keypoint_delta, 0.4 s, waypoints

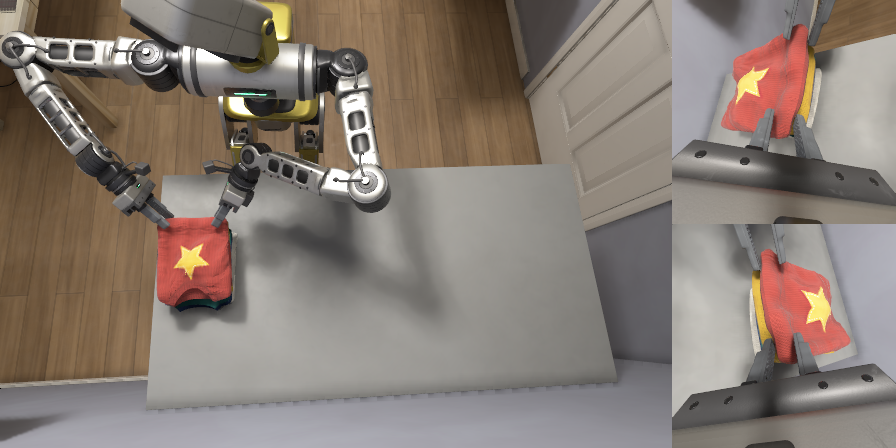R -402 974 269, 60 62 -51, 4 -65 -76, 28. L -269 974 275, -54 62 -56, -4 66 75, 28. Base. Camera 1902, 4 96 26, 100 -4 0

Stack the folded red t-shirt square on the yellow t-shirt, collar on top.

R499490517500508518501509506 L499489517499507515499513510 B500500500
